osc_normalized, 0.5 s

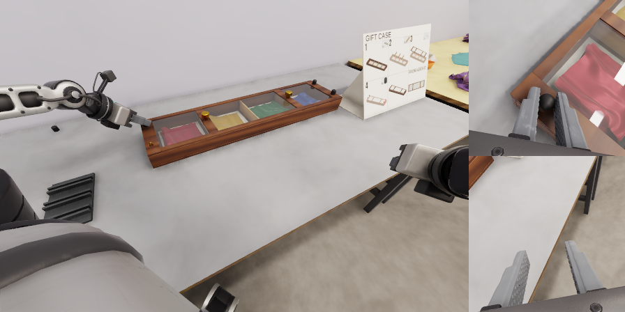R 499 -144 141, 75 0 -66, 0 -100 0, 42. L 400 546 75, 69 -5 -72, -7 -100 0, 18. Base. Head 30 45. Camera 111 41 417, 61 35 -71, 50 -87 0

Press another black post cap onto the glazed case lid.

[0.000, 0.000, 0.000, 0.000, 0.000, 0.000, 0.23, -0.001, -0.003, 0.029, 0.001, 0.005, -0.001, 0.71, 0.000, 0.000, 0.000, 0.000, 0.000]
